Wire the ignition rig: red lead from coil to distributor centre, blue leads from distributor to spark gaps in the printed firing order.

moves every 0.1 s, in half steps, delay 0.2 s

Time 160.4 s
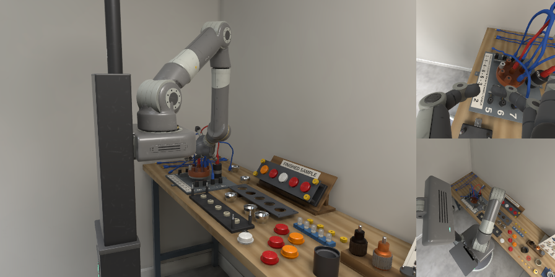C511 R478599643456564563581499558020t500477658i530625657m500521660r470623658e504458581

R427498557479490482500
R441510562481492484500
R453514560484494487500
R460514557486494487500e435520538
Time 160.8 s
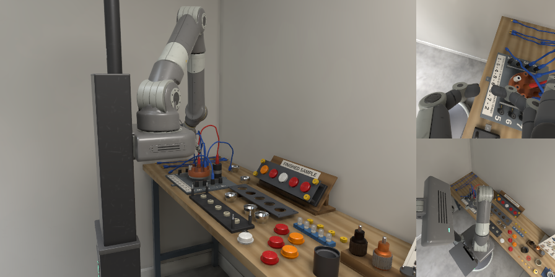C511 R458594651462580546575498566020t500477658i530625657m500521660r470624657e482448581

R464516556486496487500e412524542
R469520561486496487500e402534542
R477526565486494487500e400548543
R480528567486494487500
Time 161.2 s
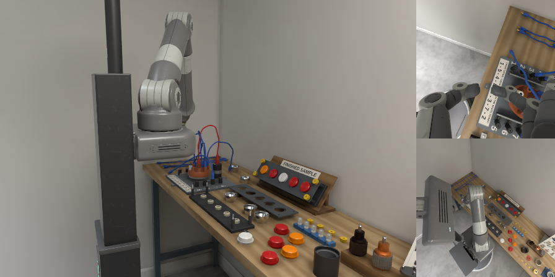C511 R449598664469589534572498569020t500477658i530625657m500521660r470625657e467452590

R485534576487496485500
R489540587487496485500
R494546593490496490500
R497548595495498493500
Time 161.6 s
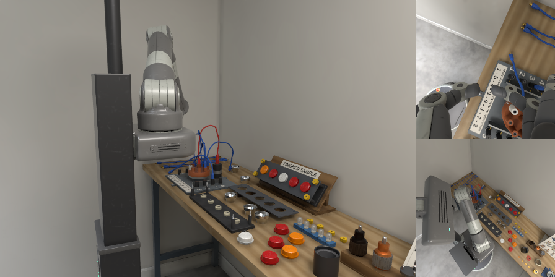C511 R445605680476595523569500573020t500477658i530625657m500521660r470625657e447466600

R498548589499500496500
R498546579
R502544574502502500500
R504550564
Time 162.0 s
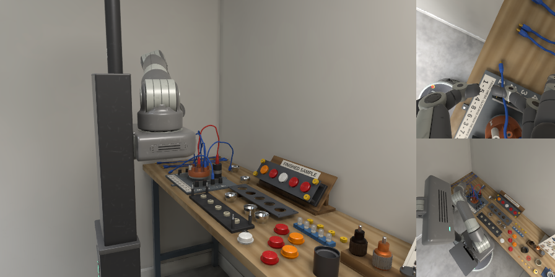C511 R443615700482597515567501574020t500477658i530625657m500521660r470625657e441490610

R506560552
R508558532
R508546510
R506528499
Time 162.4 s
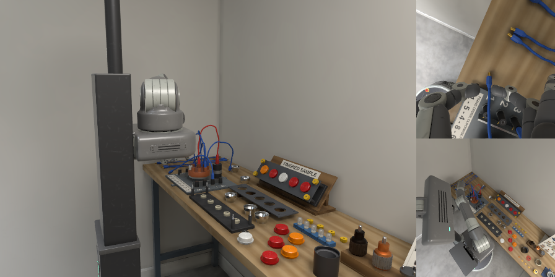C511 R443627714483597514567501574020t500477658i530625657m500521660r470625657e446516615

R504510499
hold
hold
hold
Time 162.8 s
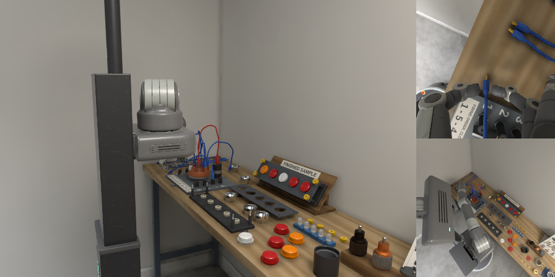C511 R444634715482597516567500574020t500477658i530625657m500521660r470625657e449523615

R502502500
R506510499502498500500
R511520498
R509524498
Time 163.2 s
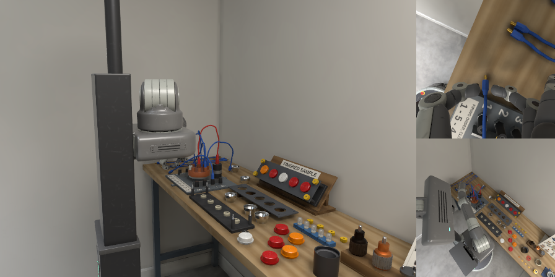C511 R445634715482597516568500574020t500477658i530625657m500521660r470625657e449523615

R505522497500498500500
R501516496
R500508498t500504500m500495500
R500502500t500505500
